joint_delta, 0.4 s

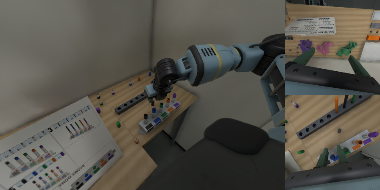R joints 138 60 -117 124 -106 71 74, 487 -290 143, 35 -5 -94, -14 -99 1, 28. L joints 4 141 41 73 134 -107 19, 464 374 491, 0 0 -100, 0 100 0, 110. Torso joints 412. Base. Head -31 42. Camera 182 -43 525, 63 -38 -67, -51 -86 0

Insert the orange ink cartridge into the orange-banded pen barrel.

R481454502282614438218500 L500500500501500500500500 B500500500
